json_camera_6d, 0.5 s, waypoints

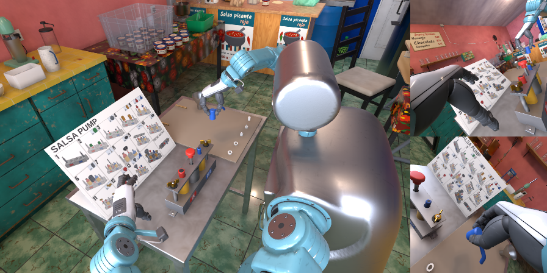R 28 -95 940, 4 77 64, -97 -12 20, 15, tips 15 31 124, 21 60 125, 4 62 125. L -180 169 677, 11 19 98, 42 88 -22, 96, tips 15 12 123, 21 -106 124, 4 -106 125. Base. Camera 730, -3 -77 -63
{"right": {"position": [0.028, -0.095, 0.940], "rotation": [-0.230, 0.628, -0.743, -0.972, -0.120, 0.200], "gripper": 0.015, "thumb": [0.015, 0.031, 0.124], "index": [0.021, 0.060, 0.125], "middle": [0.004, 0.062, 0.125]}, "left": {"position": [-0.180, 0.169, 0.677], "rotation": [0.901, -0.433, -0.017, 0.420, 0.881, -0.216], "gripper": 0.096, "thumb": [0.015, 0.012, 0.123], "index": [0.021, -0.106, 0.124], "middle": [0.004, -0.106, 0.125]}, "base": [0.000, 0.000, 0.000]}

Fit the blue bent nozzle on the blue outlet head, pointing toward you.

{"right": {"position": [-0.013, -0.045, 0.865], "rotation": [-0.787, 0.410, -0.461, -0.616, -0.484, 0.621], "gripper": 0.001, "thumb": [0.017, 0.049, 0.118], "index": [0.020, 0.047, 0.120], "middle": [0.005, 0.056, 0.122]}, "left": {"position": [-0.180, 0.168, 0.676], "rotation": [0.901, -0.434, -0.018, 0.420, 0.882, -0.215], "gripper": 0.096, "thumb": [0.015, 0.012, 0.123], "index": [0.021, -0.106, 0.124], "middle": [0.004, -0.106, 0.125]}, "base": [0.000, -0.001, 0.000]}
